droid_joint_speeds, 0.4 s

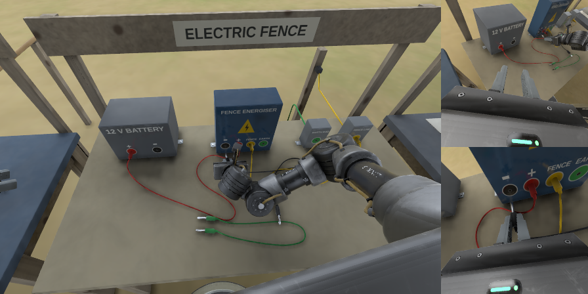R joints 55 24 -114 105 68 -87 -129, 554 -155 56, 78 -13 -62, -16 -99 0, 12. L joints 72 92 -75 124 -34 16 -103, 459 374 298, 50 -65 -57, -79 -61 0, 30. Torso joints 839. Base. Camera 125 -18 680, 62 -16 -77, -25 -97 0

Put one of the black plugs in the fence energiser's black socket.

[-0.15, 0.03, 0.30, -0.04, -0.13, 0.08, -0.13, 1.00, 0.00, 0.00, 0.00, 0.00, 0.00, 0.00, 0.00, 0.72, 0.000, 0.000, 0.000, 0.000]
